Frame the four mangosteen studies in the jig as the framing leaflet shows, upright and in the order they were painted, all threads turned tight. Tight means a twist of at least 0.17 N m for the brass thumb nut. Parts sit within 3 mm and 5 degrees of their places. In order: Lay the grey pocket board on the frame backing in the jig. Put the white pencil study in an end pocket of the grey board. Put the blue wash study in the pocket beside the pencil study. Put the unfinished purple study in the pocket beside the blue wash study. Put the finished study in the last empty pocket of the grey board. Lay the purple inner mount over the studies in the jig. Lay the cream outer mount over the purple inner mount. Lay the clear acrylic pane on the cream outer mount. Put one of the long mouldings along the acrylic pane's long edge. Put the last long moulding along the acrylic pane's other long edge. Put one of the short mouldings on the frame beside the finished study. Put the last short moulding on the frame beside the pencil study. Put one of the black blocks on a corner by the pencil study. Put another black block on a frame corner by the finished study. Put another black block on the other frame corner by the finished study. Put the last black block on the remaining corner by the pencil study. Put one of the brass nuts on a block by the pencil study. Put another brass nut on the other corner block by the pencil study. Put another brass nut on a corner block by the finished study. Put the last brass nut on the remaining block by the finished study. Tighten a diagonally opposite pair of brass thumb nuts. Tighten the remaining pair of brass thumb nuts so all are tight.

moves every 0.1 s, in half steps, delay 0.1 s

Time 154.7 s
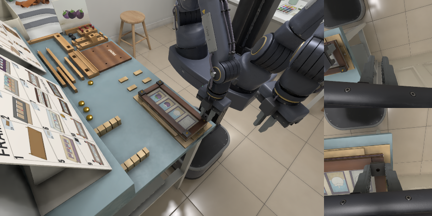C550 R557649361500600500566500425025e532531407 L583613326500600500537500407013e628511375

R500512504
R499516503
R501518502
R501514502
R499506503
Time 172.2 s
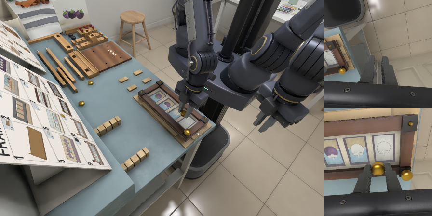C550 R540645361491599492567501426024e528527413 L583613326500600500537500407013e628511375

R588500490
R561498495
R529498498
hold
hold
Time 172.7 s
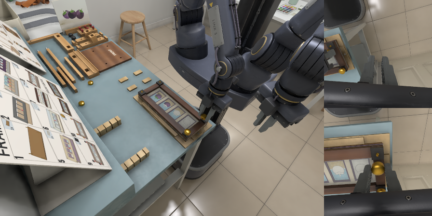C550 R554645359491599492567500426024e537528410 L583613326500600500537500407013e628511375

hold
R503500505
R507504507
R509508511
R511510514
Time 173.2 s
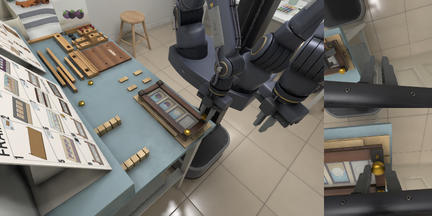C550 R555646360491599492567500426024e538528410 L583613326500600500537500407013e628511375

R512510511
R508506509
R504504507
R500504504
R499506503
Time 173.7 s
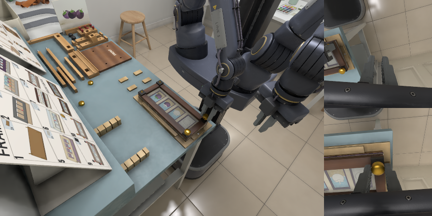C550 R557649361491599492567500426024e540529409 L583613326500600500537500407013e628511375

R501508502
R501508502
R501504502
hold
hold
R499502503500500500510
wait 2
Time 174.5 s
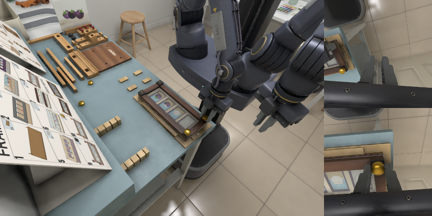C550 R557650361491599492567500426024e541530408 L583613326500600500537500407013e628511375

hold
hold
R501498502
hold
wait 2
R490480504
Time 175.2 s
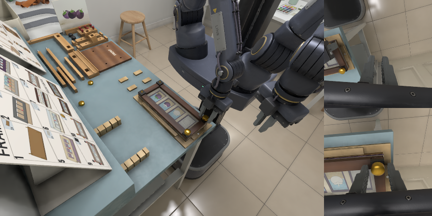C550 R557650361491599492567500426034e541530408 L583613326500600500537500407013e628511375

R475464506498500501503
R444472512
R412490517e436488519
R398498519
R395500521
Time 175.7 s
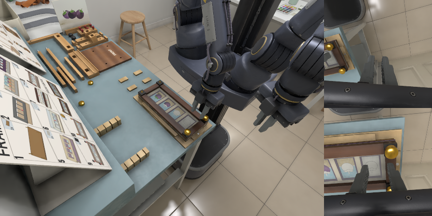C550 R543646364490599492567500426037e528525414 L583613326500600500537500407013e628511375

R395500521
R398500519
R398500519
R397498520
R398498519
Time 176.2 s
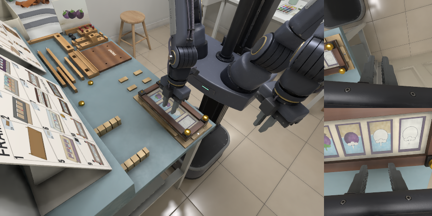C550 R515646368491599492567500426037e511525421 L583613326500600500537500407013e628511375

R397500520
R395500521
R398500519
R400500518
R397500520
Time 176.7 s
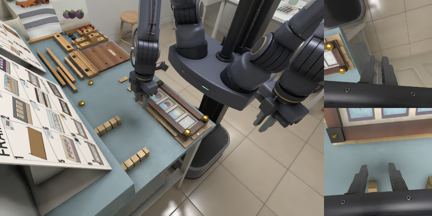C550 R487646373491599492567500426037e496528429 L583613326500600500537500407013e628511375

R397498520
R396498518
R397500517
R398500519
R398500519
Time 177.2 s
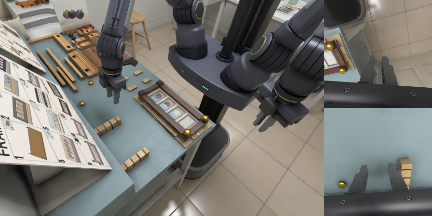C550 R458646378491599492567500426037e483535436 L582613326500600500537500407013e628511375

R398498519
R403500518e458540519
R407504518
R426516513
R449528509
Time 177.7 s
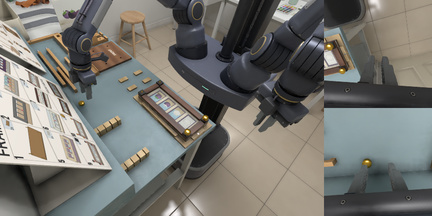C550 R431647382491599492567500426037e473546440 L582613327500600500537500407013e628511375

R475536506
R492536503
R498520501
hold
hold
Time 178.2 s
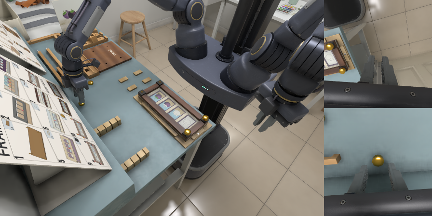C550 R426655383491599492567500426037e470551439 L582613327500600500537500407013e628511375

R503498501
hold
hold
R503498501
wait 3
R501514502
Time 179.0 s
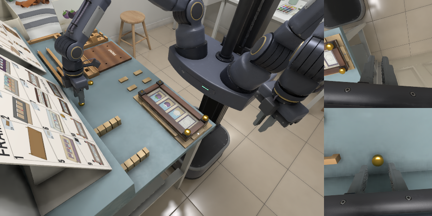C550 R427655383490599492567500426037e470551439 L582613327500600500537500407013e628511375

R503530501
R501534502
R501528502
R501518502
hold
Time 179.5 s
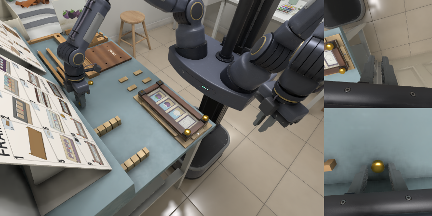C550 R427662383491599492567500426037e469555437 L582613327500600500537500407013e628511375

hold
R501498502500500500476
hold
R503498501
hold
hold
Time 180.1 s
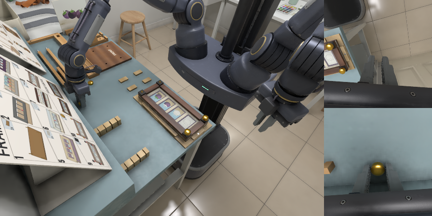C550 R427662383491599492567500426024e469555437 L582613327500600500537500407013e628511375

hold
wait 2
R501488502
R502474503
R505452504
R508436505
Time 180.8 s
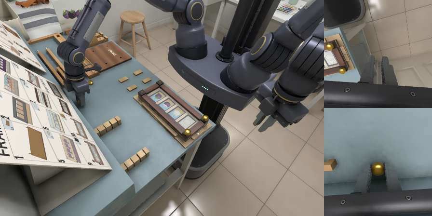C550 R427657383490599492567500426024e470551438 L582613327500600500537500407013e628511375

R519432507
R534444509
R559460511
R580480514
R592494515
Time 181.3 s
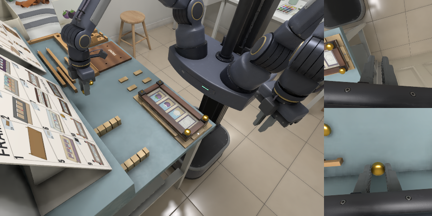C550 R439645385490599492567500426024e478538443 L582613327500600500537500407013e628511375

R597498515
R599500516
R599500516e532468501
R599500516e535470499
R597498515
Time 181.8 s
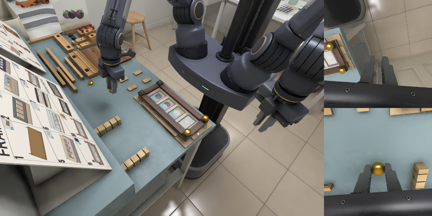C550 R466645389490599492567500425024e488528443 L582613327500600500537500407013e628511375

R597500515
R594500514
R576500512
R553498509
R528498506
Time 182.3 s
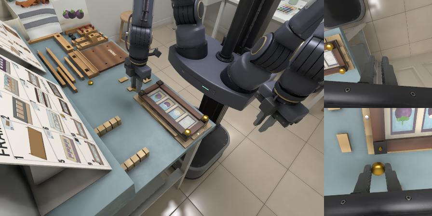C550 R488645392490599492567500426024e499522440 L583613326500600500537500407013e628511375

hold
hold
hold
R502502503
R506506506
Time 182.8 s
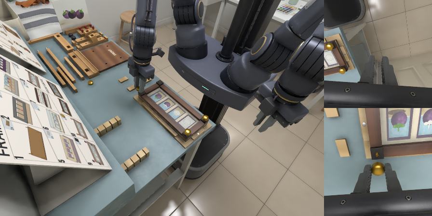C550 R489645393490599492567500425024e499521440 L582613326500600500537500407013e628511375

R511510510
R515510512
R513510513
R508508509
R503506505
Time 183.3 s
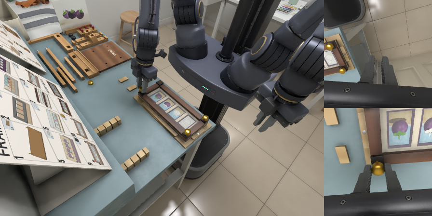C550 R491648395490599492567500426024e500522438 L583613326500600500537500407013e628511375

R501504502
R501506502
R501506502
R501506502
R501506502
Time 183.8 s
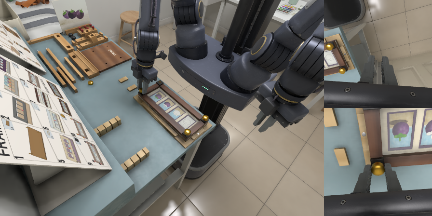C550 R491650395490599492567500426024e500522436 L583613326500600500537500407013e628511375

hold
hold
R501500502499500498510
hold
hold
hold
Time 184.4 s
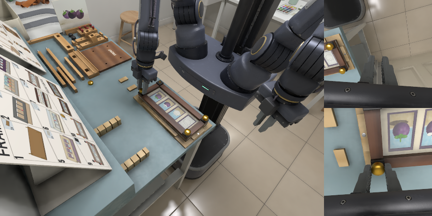C550 R491650395491599492567500425024e500523436 L583613326500600500537500407013e628511375

hold
R501500502
hold
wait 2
R492478505
R478462509502500499503
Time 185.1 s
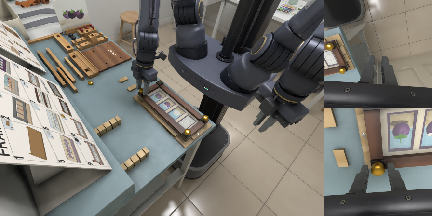C550 R491650395491599492567500426034e499522438 L583613326500600500537500407013e628511375

R444472521
R412492529503500498500
R399502535504500495500
R399502535504500495500
R399500535502500496500
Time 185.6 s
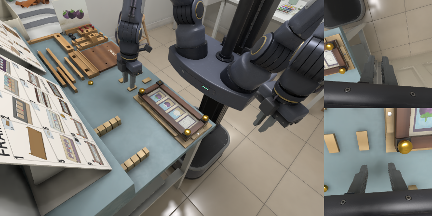C550 R472646401494600494567500426037e489525450 L582613326500600500537500407013e628511375

R400500537502500496500
R399500535505500497500
R399500535505500497500
R401502534503500498500
R405504533503500498500
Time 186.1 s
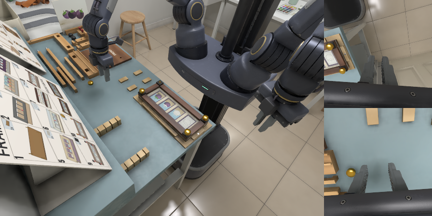C550 R444646411498600498567500426037e478534457 L582613327500600500537500407013e628511375

R426516525503500498500
R448528518502502499500
R473536510e474534500
R492536505
R501522502
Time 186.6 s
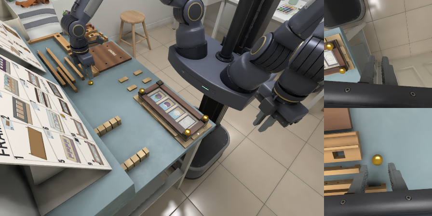C550 R428653416500600500566500425037e470543457 L582613327500600500537500407013e628511375

hold
R502498499
hold
R501502502
R501514502
